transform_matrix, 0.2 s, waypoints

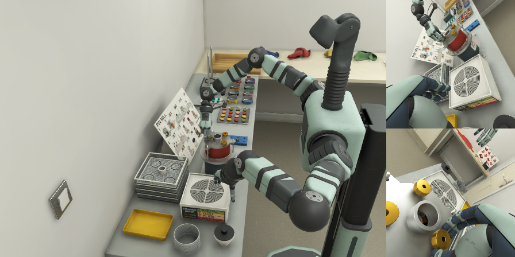R 531 -231 213, 0 0 -100, -1 100 0, 27, tips 13 18 104, 20 58 106, 6 55 105, -8 36 47. L 387 201 294, 0 0 -100, -50 87 0, 81, tips 13 11 103, 18 -89 104, 3 -90 105, -11 -90 102. Base. Camera 290 1048 1118, 20 -81 -55, -98 -20 -5
right matrix: -1.000 -0.014 0.000 0.531 -0.014 1.000 -0.001 -0.231 0.000 -0.001 -1.000 0.213; gripper: 0.027; thumb: 0.013 0.018 0.104; index: 0.020 0.058 0.106; middle: 0.006 0.055 0.105; ring: -0.008 0.036 0.047
left matrix: -0.868 -0.496 0.001 0.387 -0.496 0.868 0.002 0.201 -0.002 0.001 -1.000 0.294; gripper: 0.081; thumb: 0.013 0.011 0.103; index: 0.018 -0.089 0.104; middle: 0.003 -0.090 0.105; ring: -0.011 -0.090 0.102
base: 0.000 0.000 0.000

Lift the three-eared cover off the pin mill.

right matrix: -1.000 -0.014 0.000 0.531 -0.014 1.000 -0.001 -0.231 0.000 -0.001 -1.000 0.232; gripper: 0.046; thumb: 0.013 0.008 0.104; index: 0.020 0.069 0.106; middle: 0.006 0.068 0.105; ring: -0.008 0.035 0.052
left matrix: -0.868 -0.496 0.001 0.386 -0.496 0.868 0.002 0.201 -0.002 0.001 -1.000 0.294; thumb: 0.013 0.010 0.103; index: 0.018 -0.090 0.104
